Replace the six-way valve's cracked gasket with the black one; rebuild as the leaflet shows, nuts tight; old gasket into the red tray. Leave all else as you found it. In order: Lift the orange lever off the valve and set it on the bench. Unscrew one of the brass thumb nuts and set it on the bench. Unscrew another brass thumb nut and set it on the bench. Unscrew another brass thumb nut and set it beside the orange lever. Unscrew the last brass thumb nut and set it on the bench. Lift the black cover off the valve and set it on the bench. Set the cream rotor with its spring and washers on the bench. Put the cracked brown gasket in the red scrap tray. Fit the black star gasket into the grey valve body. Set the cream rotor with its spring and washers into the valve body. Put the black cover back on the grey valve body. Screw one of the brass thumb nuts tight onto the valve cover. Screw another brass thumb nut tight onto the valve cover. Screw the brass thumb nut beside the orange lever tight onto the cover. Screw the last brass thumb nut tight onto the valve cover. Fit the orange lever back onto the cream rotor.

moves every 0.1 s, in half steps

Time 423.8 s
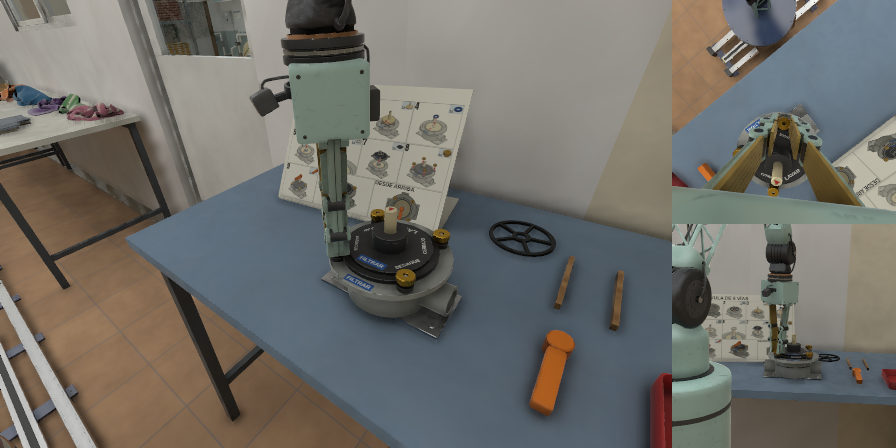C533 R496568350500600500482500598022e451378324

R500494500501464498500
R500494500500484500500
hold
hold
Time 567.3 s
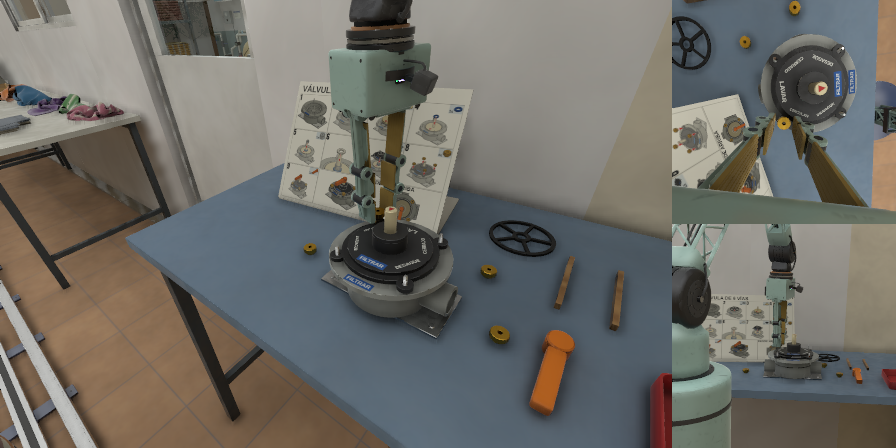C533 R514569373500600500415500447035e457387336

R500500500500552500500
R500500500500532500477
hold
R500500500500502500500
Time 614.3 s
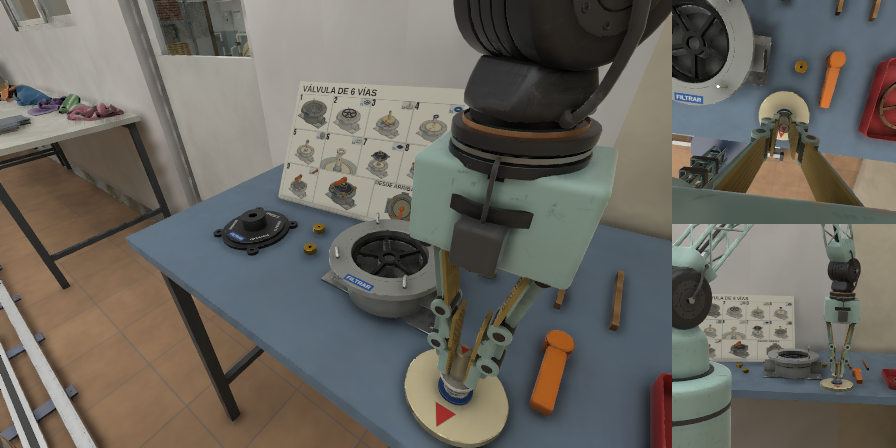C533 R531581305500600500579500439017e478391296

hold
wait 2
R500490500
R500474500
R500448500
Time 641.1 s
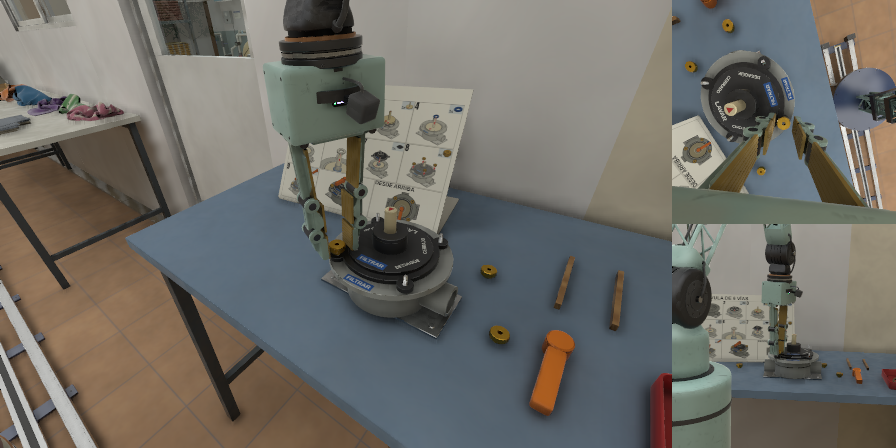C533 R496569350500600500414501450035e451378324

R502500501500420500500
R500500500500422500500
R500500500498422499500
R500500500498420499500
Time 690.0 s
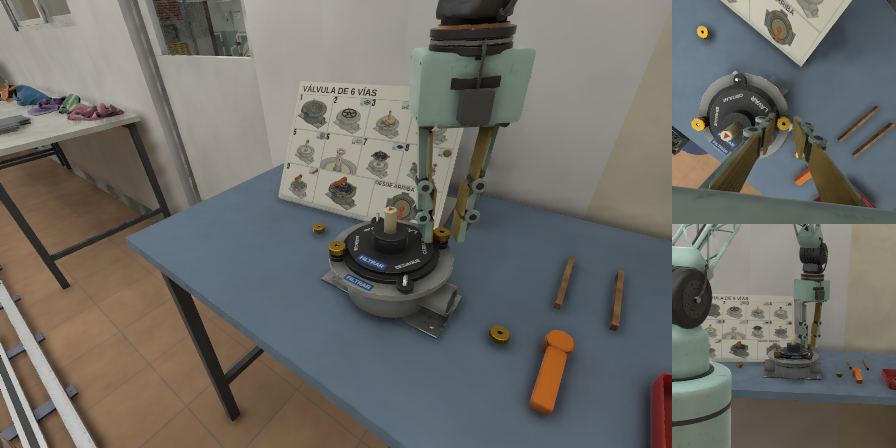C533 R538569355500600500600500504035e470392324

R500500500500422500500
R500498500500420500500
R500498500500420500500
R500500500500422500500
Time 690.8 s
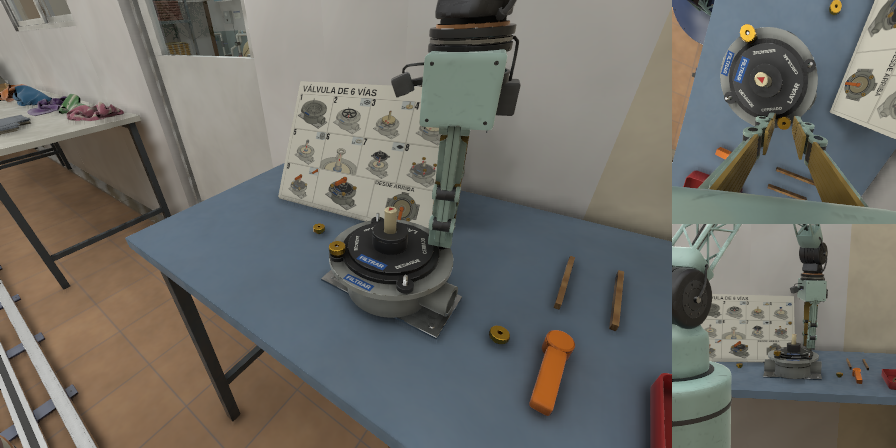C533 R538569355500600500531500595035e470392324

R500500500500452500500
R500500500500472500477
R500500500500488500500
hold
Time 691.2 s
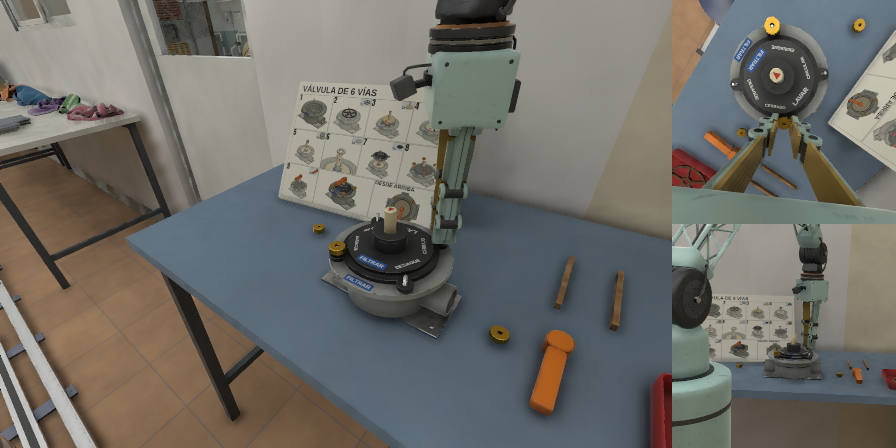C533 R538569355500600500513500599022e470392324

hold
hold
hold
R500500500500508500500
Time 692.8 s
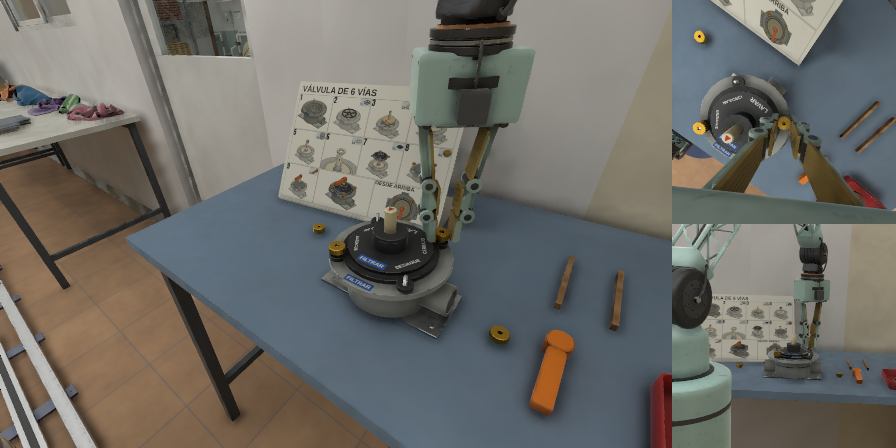C533 R538569355500600500599500484022e470392324

R500500500500578500500
R500500500500578500500
R502500501500580500500
R502500501500580500500
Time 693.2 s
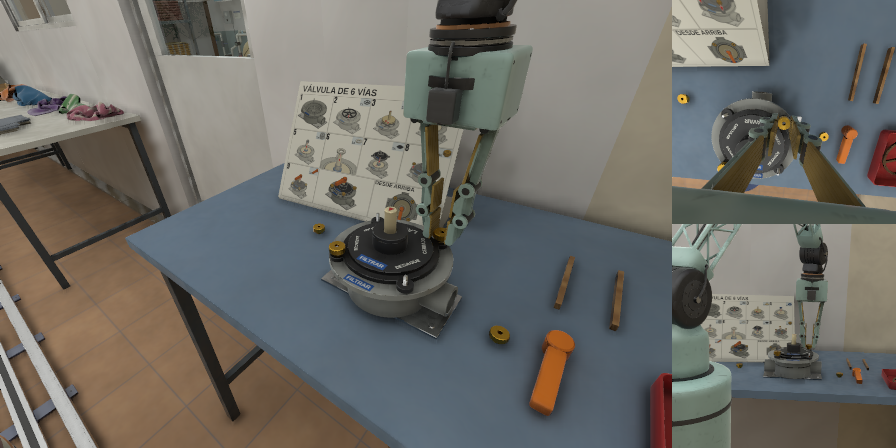C533 R538569355500600500572500430022e470392324

R502500501500580500500
R502500501500580500500
R502500501500578500500
R502500501500578500500
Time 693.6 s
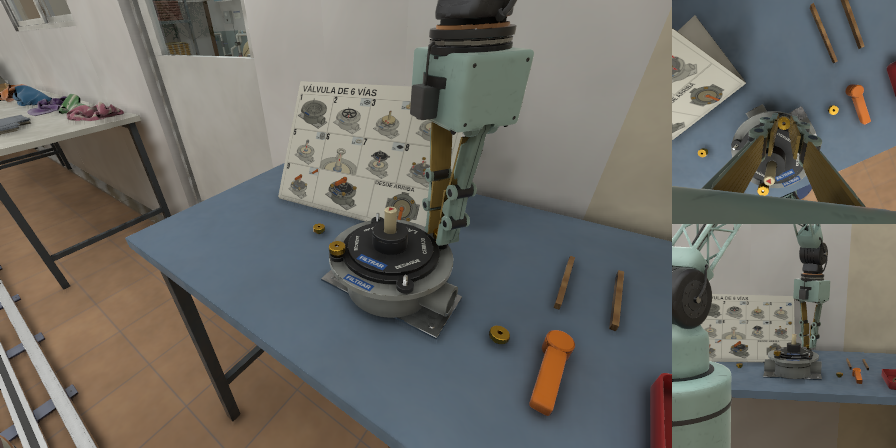C533 R537569355500600500519500402022e470392324

R502500501500578500500
R502500501500580500500
R502500501500580500500
R502500501500580500500
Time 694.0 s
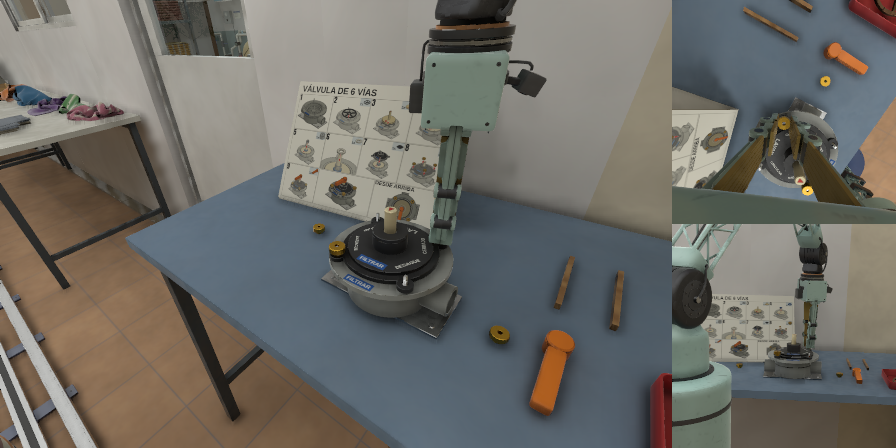C533 R537569355500600500459500409022e470392324

R502500501500578500500
R500500500500578500500
R500500500500580500500
R500500500500580500500
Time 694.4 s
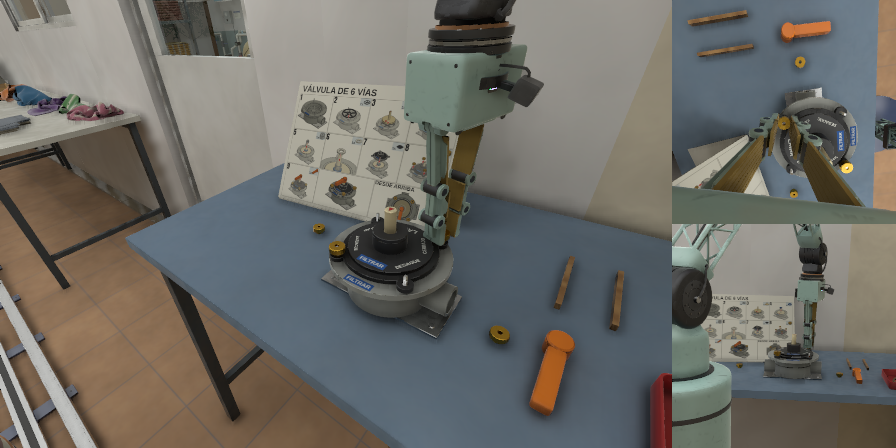C533 R538569355500600500414500448022e470392324

R500500500500578500500
R500500500500578500500
R500500500500580500500
R500500500500580500500
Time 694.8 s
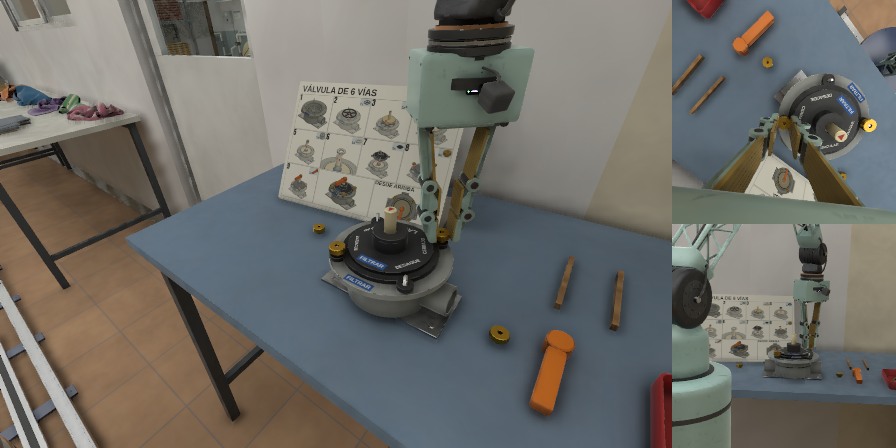C533 R538569355500600500400500506022e470392324

R500500500500578500500
R500500500500578500500
R500500500500578500500
R500500500500576500500
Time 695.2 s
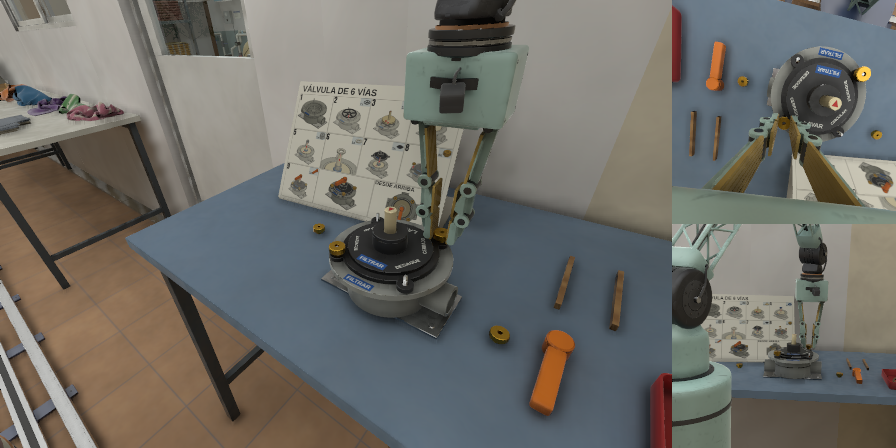C533 R538569355500600500421500562022e470392324

R500500500500560500500
R500500500500540500500
R500500500500520500500
hold
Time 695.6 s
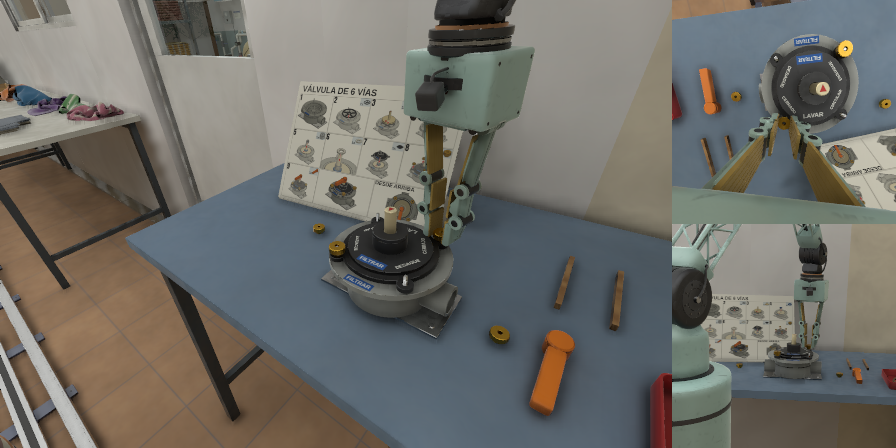C533 R538569355500600500440500580022e470392324

hold
R500500500500500500513
hold
hold
hold
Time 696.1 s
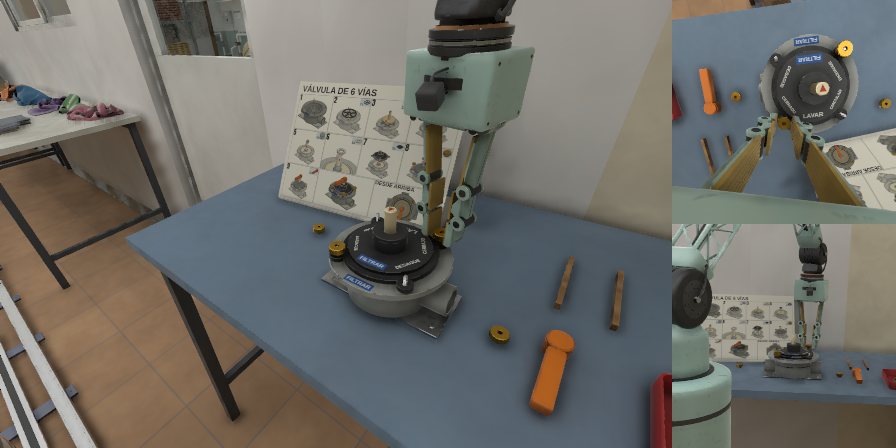C533 R538569355500600500440500580035e470392324

hold
hold
R500500500500498500500
R500500500500486500500
R500500500500470500500
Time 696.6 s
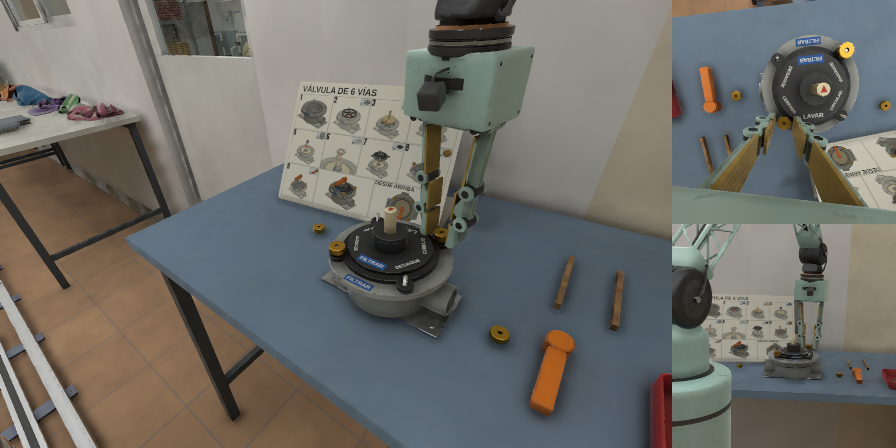C533 R538569355500600500436500577035e470392324

R500500500500448500500
R500500500500430500500
R500500500500422500500
R500500500500420500500
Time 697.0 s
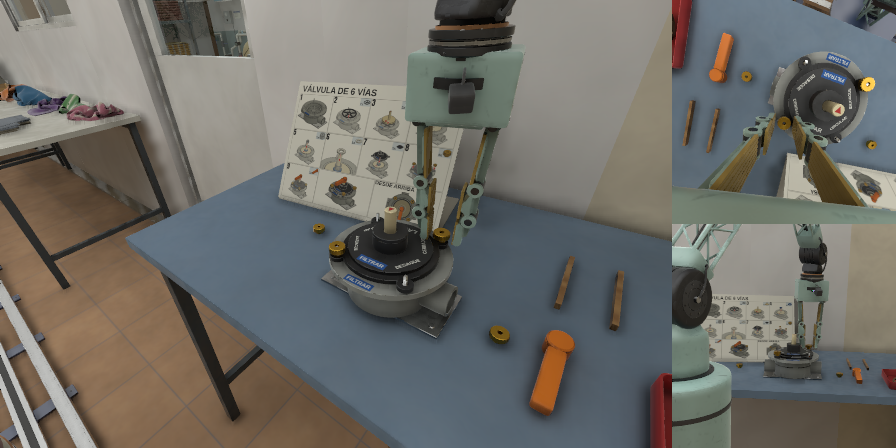C533 R538569355500600500408500538035e470392324

R500500500500420500500
R500500500500422500500
R500500500500422500500
R500500500500420500500
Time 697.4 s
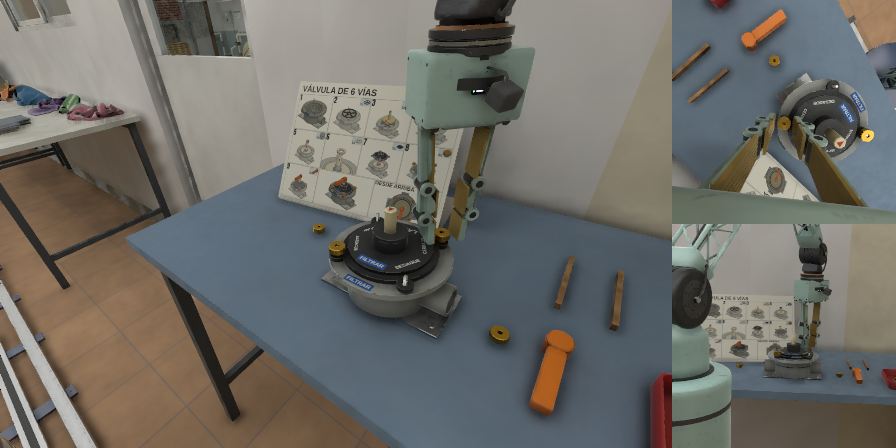C533 R538569355500600500402500479035e470392324

R500500500500420500500
R500500500500422500500
R500500500500422500500
R500500500500420500500
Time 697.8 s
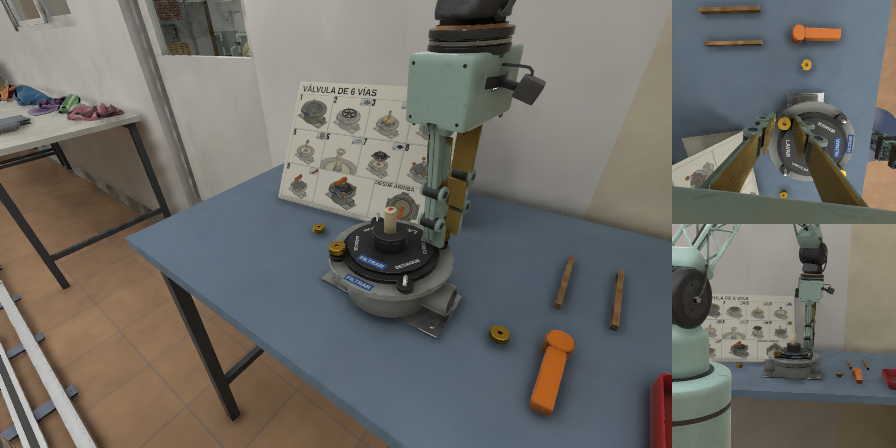C533 R538569355500600500432500427035e470392324

R500500500500420500500
R500500500500422500500
R500500500500422500500
R500500500500422500500
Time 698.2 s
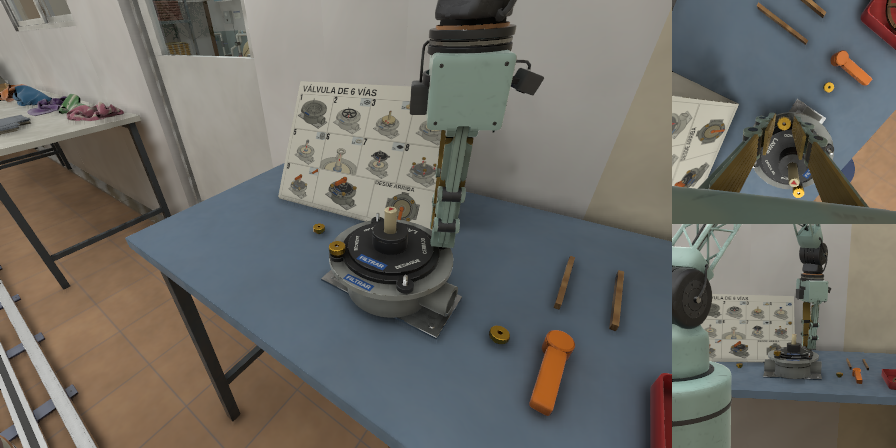C533 R538569355500600500486500401035e470392324

R500500500500422500500
R500500500498420499500
R500500500498420499500
R500500500500422500500
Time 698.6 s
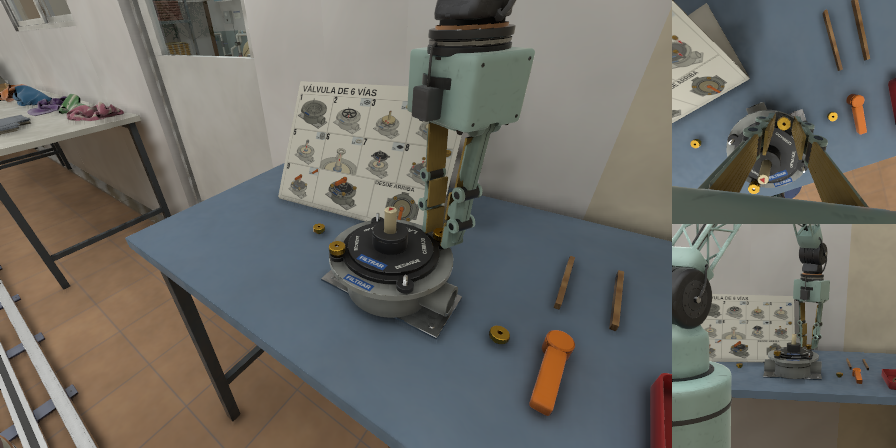C533 R538569355500600500546500411035e470392324

R500500500500422500500
R500500500500420500500
R500500500500420500500
R500500500500422500500
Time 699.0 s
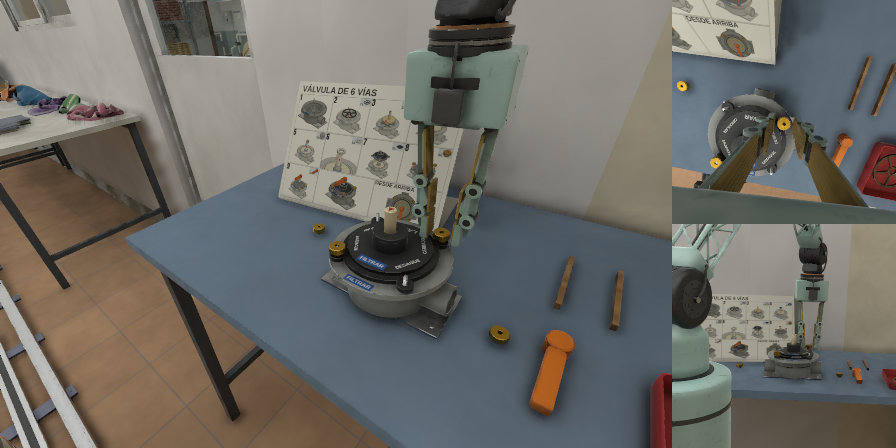C533 R538569355500600500588500453035e470392324

R500500500500422500500
R500500500500420500500
R500500500500420500500
R500500500500422500500
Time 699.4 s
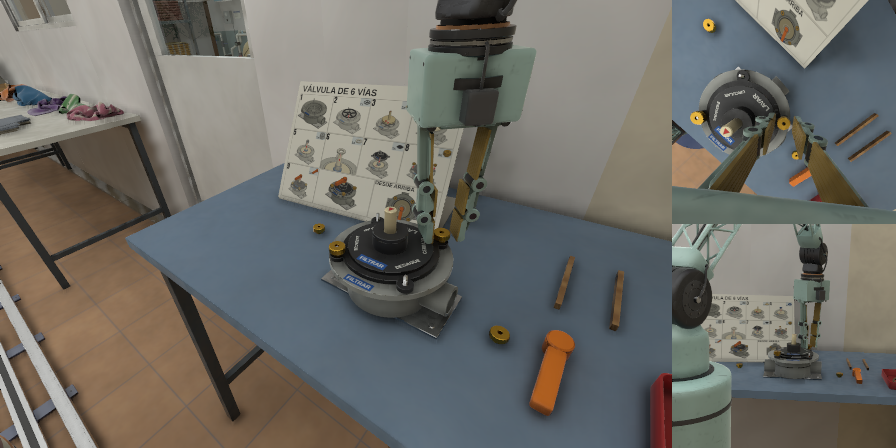C533 R538569355500600500599500512035e470392324

R500500500500422500500
R500500500500422500500
R500500500500422500500
R500500500500420500500
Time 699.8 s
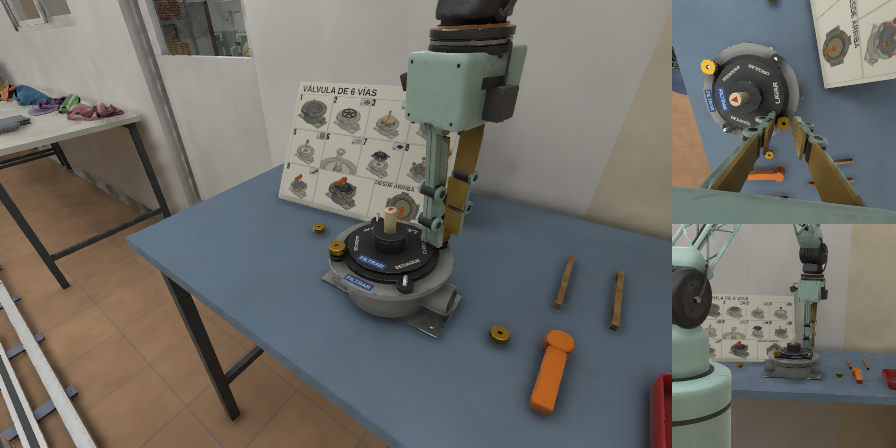C533 R538569355500600500575500566035e470392324

R500500500500420500500
R500500500500422500500
R500500500500432500500
R500500500500450500500
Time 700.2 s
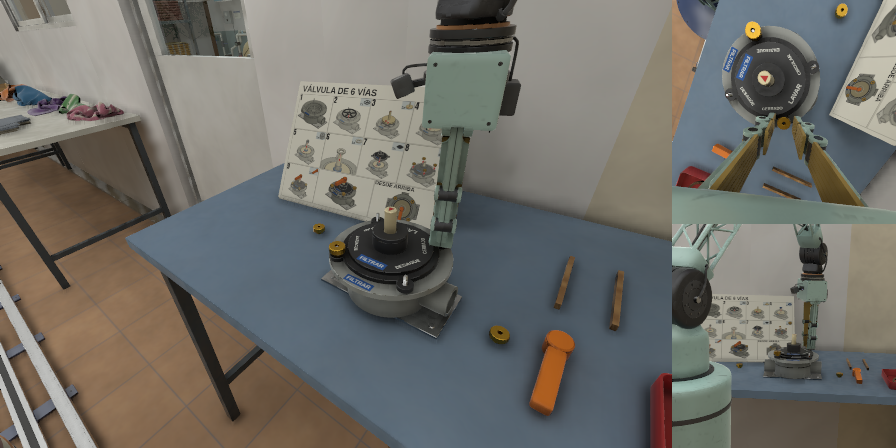C533 R538569355500600500527500596035e470392324

R500500500500470500477
hold
hold
hold
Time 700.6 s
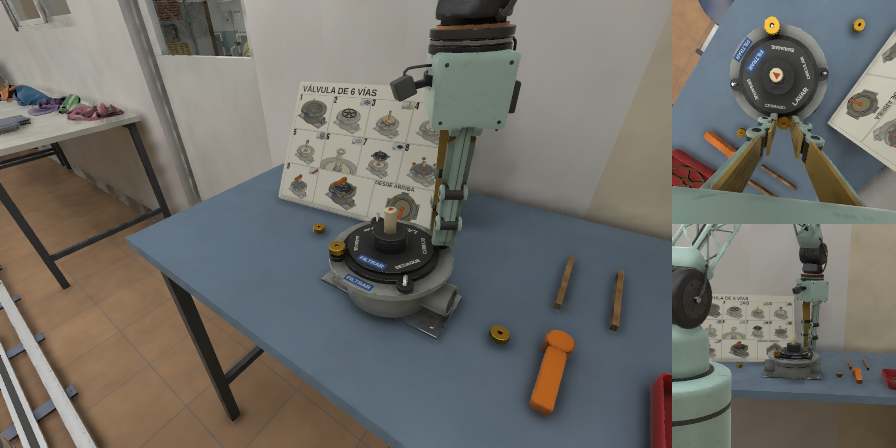C533 R538569355500600500513500599023e470392324

hold
hold
R500500500500508500500
R500500500500520500500
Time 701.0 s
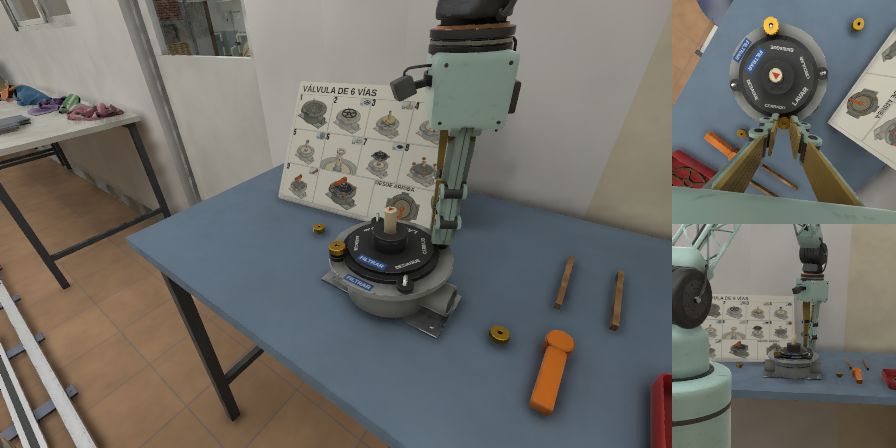C533 R538569355500600500516500599022e470392324

R500500500500540500500
R500500500500562500500
R500500500500576500500
R500500500500580500500
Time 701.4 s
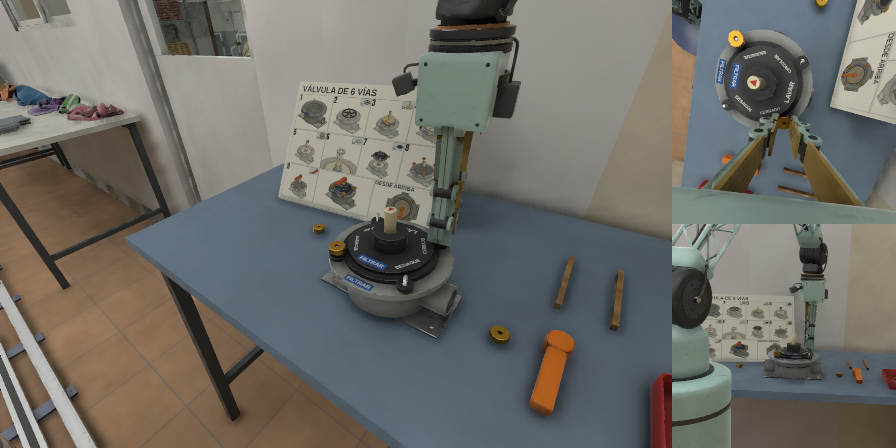C533 R538569355500600500556500583022e470392324

R500500500500578500500
R500500500500578500500
R500500500500580500500
R499500502500580500500
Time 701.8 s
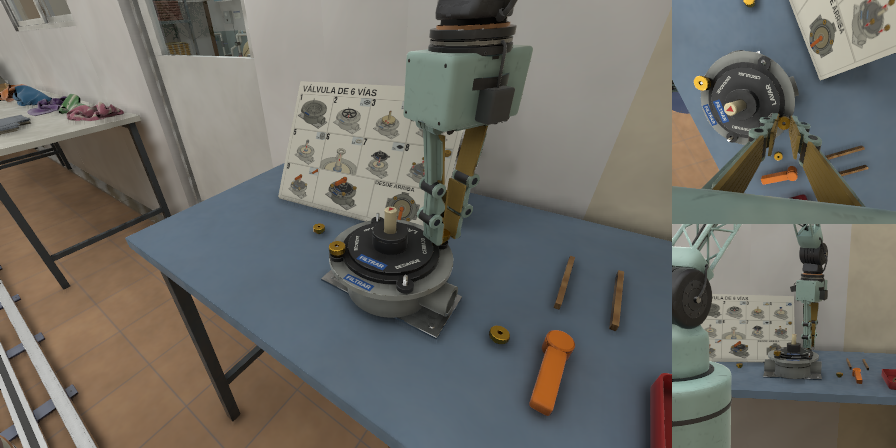C533 R538569355500600500593500536022e470392324

R499500502500578500500
R500500500500578500500
R500500500500580500500
R500500500500580500500
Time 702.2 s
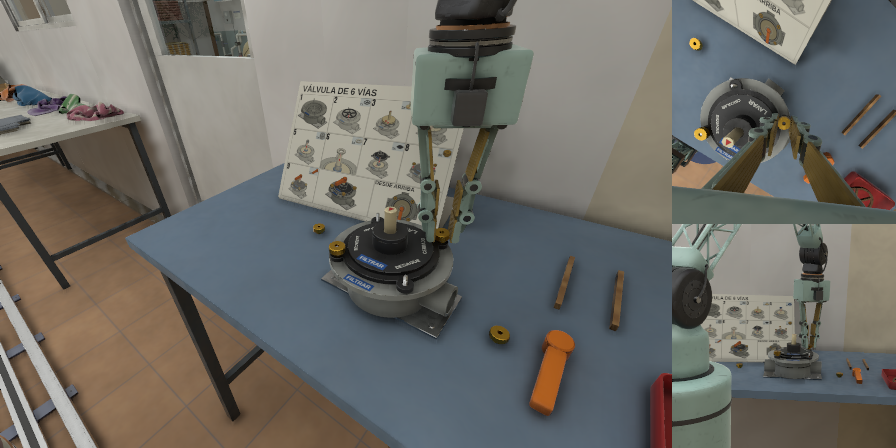C533 R538569355500600500597500476022e470392324

R502500501500580500500
R502500501500578500500
R502500501500578500500
R502500501500578500500
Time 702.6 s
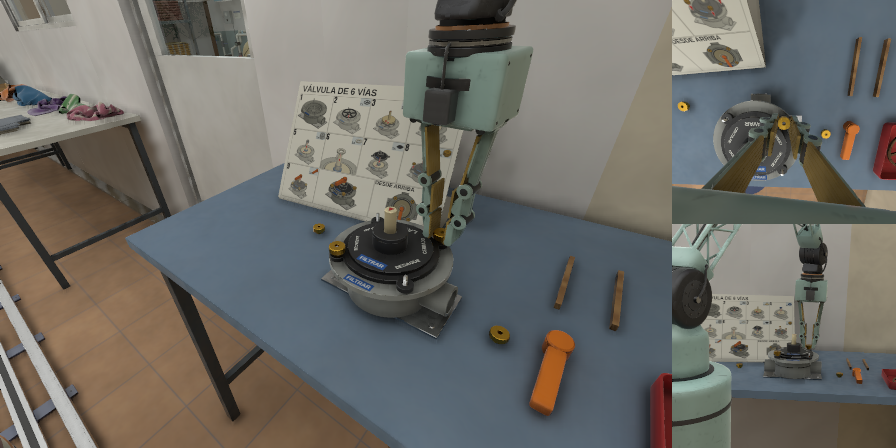C533 R538569355500600500567500425022e470392324

R502500501500580500500
R502500501500580500500
R502500501500578500500
R502500501500578500500
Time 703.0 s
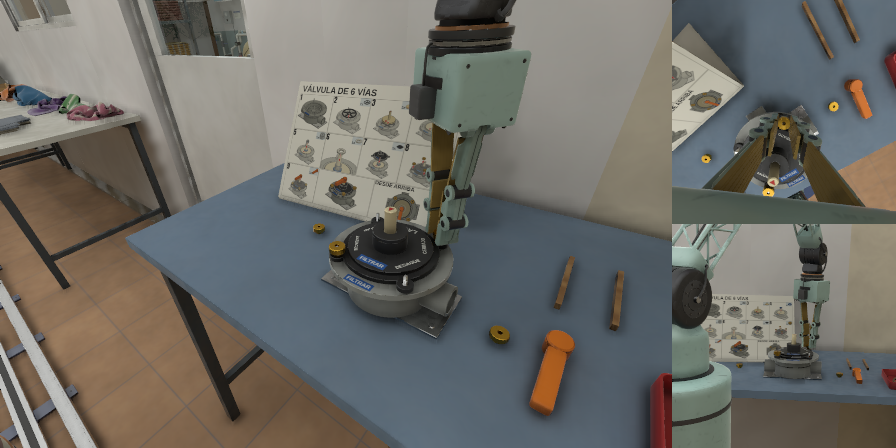C533 R537569355500600500512500401022e470392324

R502500501500580500500
R502500501500580500500
R502500501500580500500
R502500501500578500500
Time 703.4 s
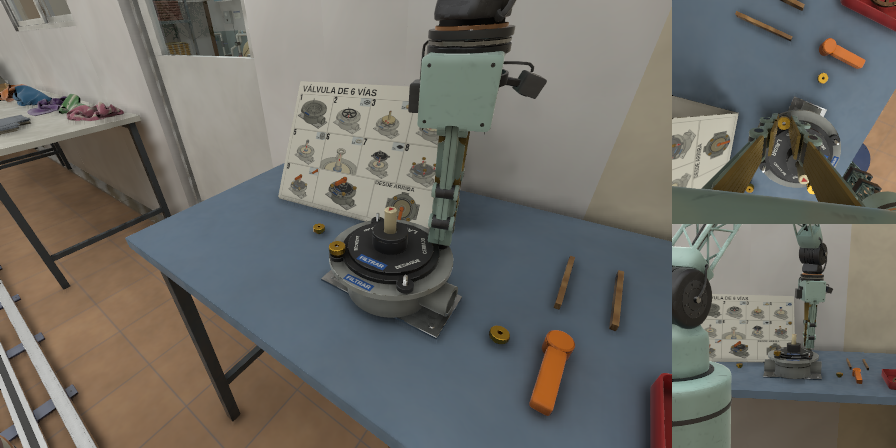C533 R537569355500600500453500412022e470392324

R500500500500578500500
R500500500500580500500
R500500500500580500500
R500500500500578500500
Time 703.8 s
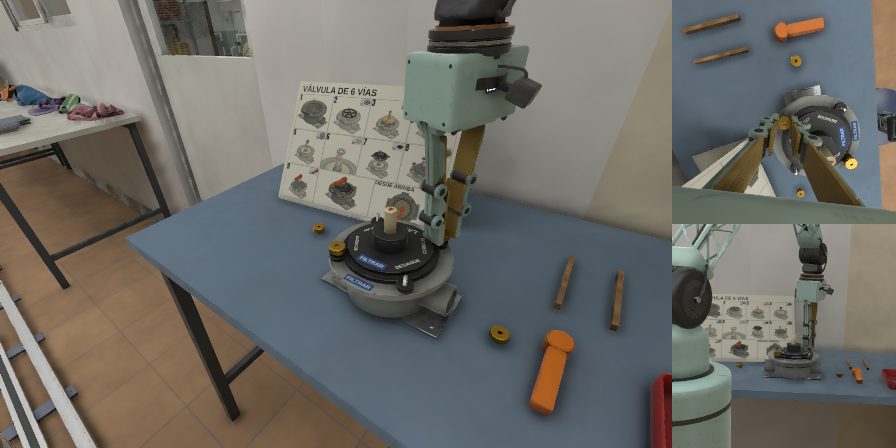C533 R538569355500600500411500455022e470392324

R500500500500578500500
R500500500500580500500
R500500500500580500500
R500500500500578500500
